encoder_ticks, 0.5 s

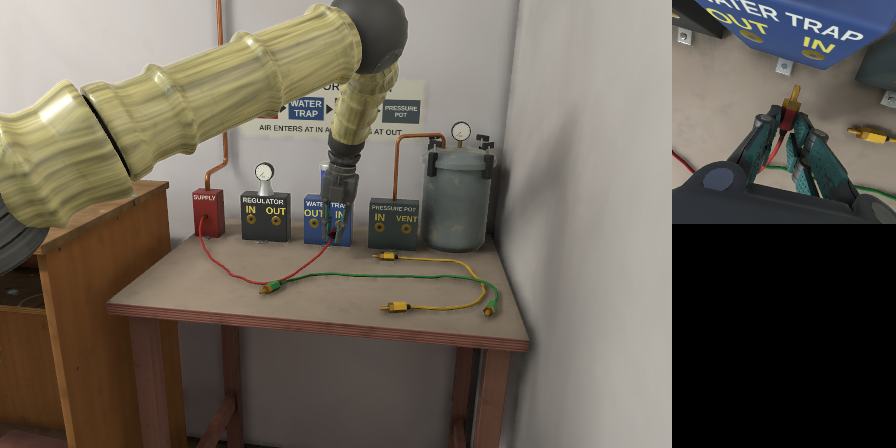R joints 116 33 38 80 -50 -56 11, 887 -278 71, 4 14 -99, 23 -96 -13, 19. Torso joints 644. Base. Camera -255 -746 487, 88 36 -31, 38 -93 2
3373,2422,2479,2957,1474,1416,2173,19,644,0,0,2048

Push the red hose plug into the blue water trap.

3363,2412,2483,2930,1481,1410,2159,0,644,0,0,2048
